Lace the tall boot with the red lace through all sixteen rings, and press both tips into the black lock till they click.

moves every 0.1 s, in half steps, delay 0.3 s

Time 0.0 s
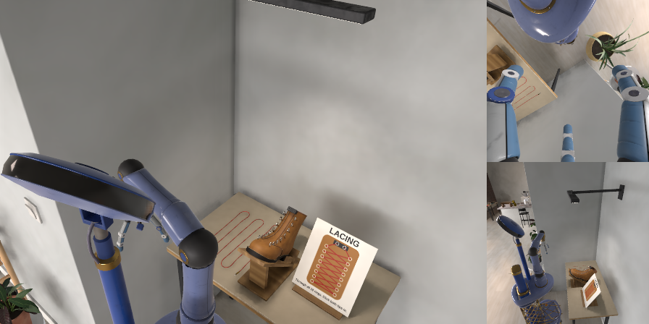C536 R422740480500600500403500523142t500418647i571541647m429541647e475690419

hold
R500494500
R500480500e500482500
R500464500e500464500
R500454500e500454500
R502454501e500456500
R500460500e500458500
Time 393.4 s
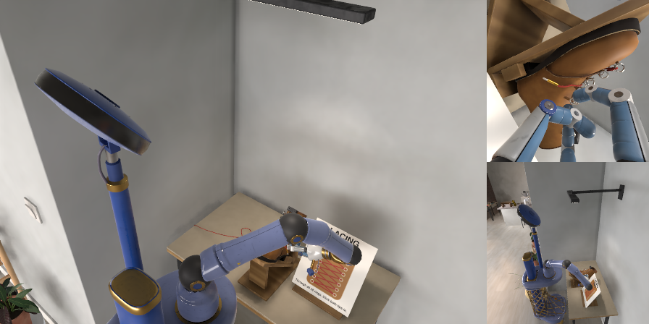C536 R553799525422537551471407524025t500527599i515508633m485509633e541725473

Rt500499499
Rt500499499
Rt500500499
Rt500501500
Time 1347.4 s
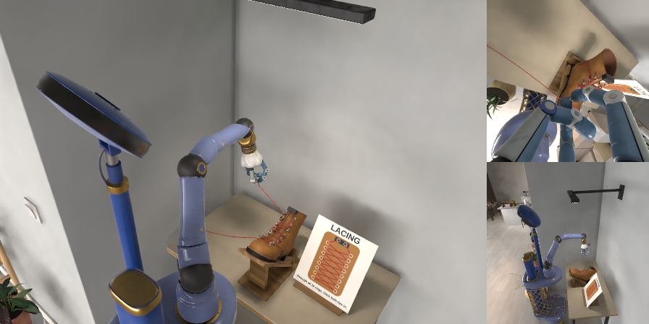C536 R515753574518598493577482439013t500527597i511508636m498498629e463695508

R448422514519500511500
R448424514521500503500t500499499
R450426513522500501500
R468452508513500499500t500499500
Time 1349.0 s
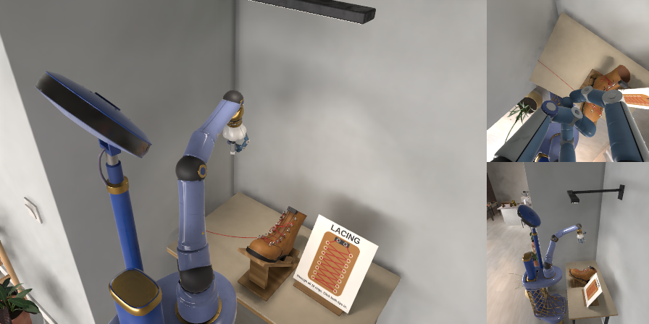C536 R496724580503598519579509439011t500528599i510506635m499499628e463689497

hold
Rt500501501
hold
Rt500500502
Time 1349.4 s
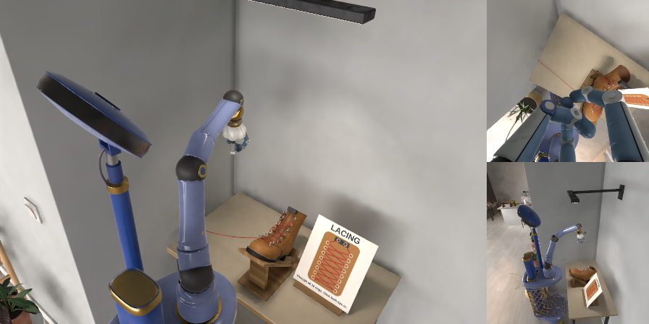C536 R496724580503598519579509439010t500527598i510506635m499499628e463689498

hold
Rt500499498
Rt500499498
hold
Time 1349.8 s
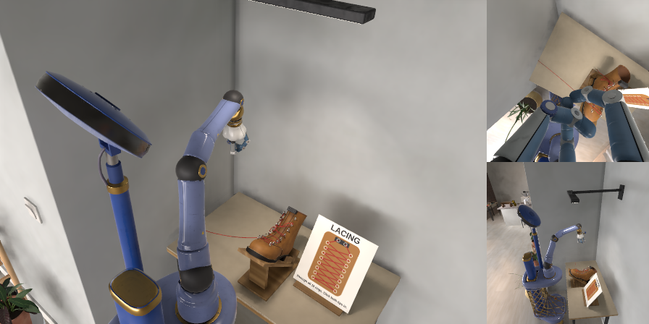C536 R496724580503598519579509439011t500527599i510506635m499499628e463689498

hold
hold
hold
Rt500501501
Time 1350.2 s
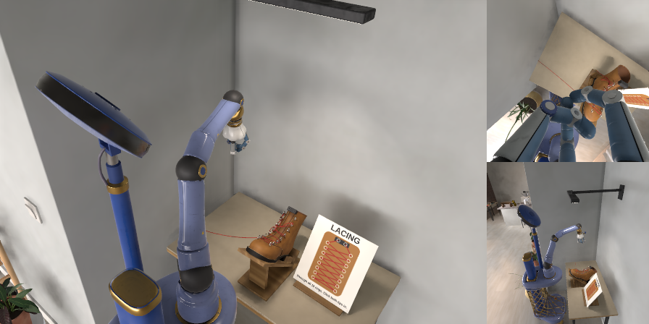C536 R496724580503598519579509439010t500526597i510506635m499499628e463689498

hold
Rt500501502
hold
Rt500499499
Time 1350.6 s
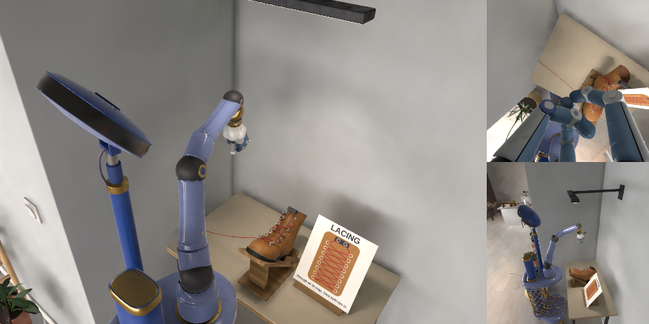C536 R496724580503598519579509439010t500527598i510506635m499499628e463689498

Rt500499499
hold
Rt500500499
hold
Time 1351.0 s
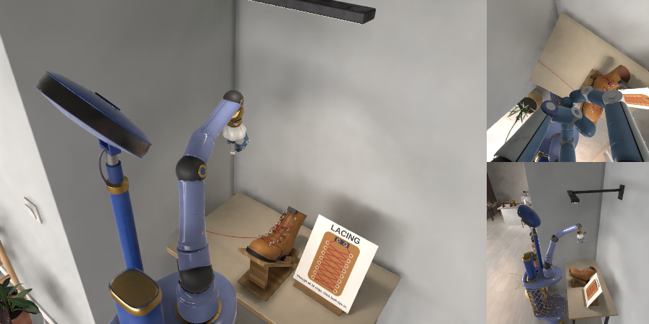C536 R496724580503598519579509439010t500527599i510506635m499499628e463689498

Rt500501500
hold
Rt500500502
Rt500500502
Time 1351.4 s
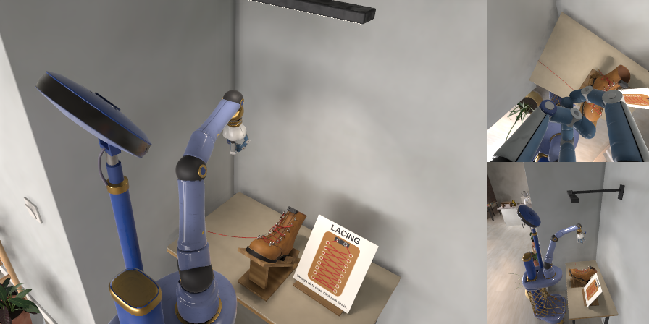C536 R496724580503598519579509439010t500527597i510506635m499499628e463689498

hold
Rt500500498
Rt500499498
hold
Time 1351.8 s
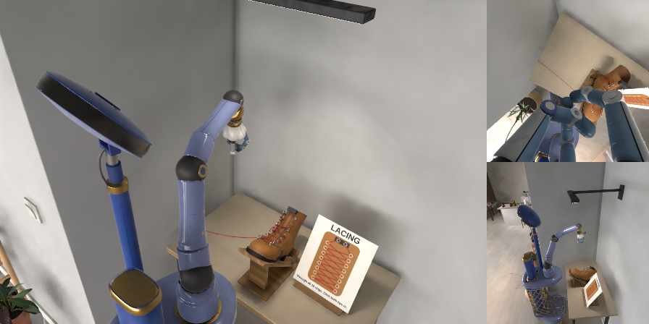C536 R496724580503598519579509439011t500527600i510506635m499499628e463689498

hold
hold
Rt500501500
Rt500501501
